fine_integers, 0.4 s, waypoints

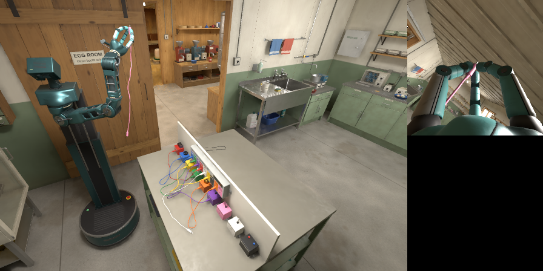R 142 460 1835, -35 61 71, 93 13 34, 10, tips 0 -14 153, 10 5 151, -13 7 153. Base. Camera 1402 354 1943, -75 36 -56, 41 91 3
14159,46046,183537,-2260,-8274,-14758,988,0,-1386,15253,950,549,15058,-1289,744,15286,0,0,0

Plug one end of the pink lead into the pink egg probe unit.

14072,46060,183562,-2304,-8279,-14833,0,0,-1047,15073,960,597,15074,-969,333,15049,2184,76,718
